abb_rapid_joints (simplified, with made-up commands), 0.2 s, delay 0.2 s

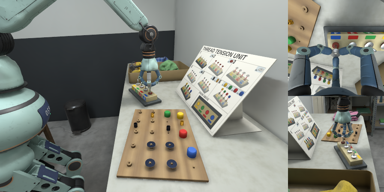R joints 8 43 86 2 43 -69, 549 -77 850, 0 1 -100, 51 86 1, 21, tips 0 -20 132, 15 8 132, -16 9 132. Torso joints 272. Camera 237 -686 1118, 37 83 -43, 90 -43 -5
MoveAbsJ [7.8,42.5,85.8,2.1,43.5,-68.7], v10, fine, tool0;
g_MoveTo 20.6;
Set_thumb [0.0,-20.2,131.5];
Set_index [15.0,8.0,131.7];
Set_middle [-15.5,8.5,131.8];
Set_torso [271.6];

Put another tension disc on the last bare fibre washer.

MoveAbsJ [7.7,43.2,85.7,2.1,42.9,-68.6], v30, fine, tool0;
g_MoveTo 5.8;
Set_thumb [0.0,-18.3,130.4];
Set_index [13.0,5.0,130.7];
Set_middle [-11.8,6.8,129.9];
